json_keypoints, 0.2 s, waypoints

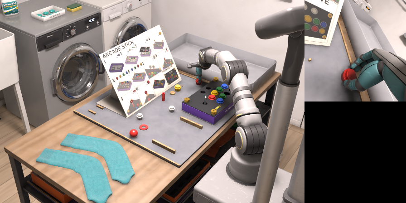R 531 -418 39, 0 0 -100, 61 -79 0, 31, tips 12 17 105, 18 61 106, 4 61 106. Base. Camera -305 1063 1023, 50 -66 -55, -79 -61 1
{"arm": {"points": [530.9, -417.8, 159.4, 515.3, -397.3, 39.4, 546.8, -437.9, 39.4], "thumb": [12.5, 17.4, 104.7], "index": [17.8, 61.2, 105.7], "middle": [3.6, 61.5, 105.7]}, "base": [0.0, 0.0, 0.000]}

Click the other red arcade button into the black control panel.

{"arm": {"points": [530.9, -417.8, 159.4, 518.4, -401.3, 39.4, 543.7, -433.9, 39.4], "thumb": [12.5, 23.4, 104.7], "index": [17.8, 55.2, 105.7], "middle": [3.6, 55.5, 105.7]}, "base": [0.0, -0.1, 0.000]}
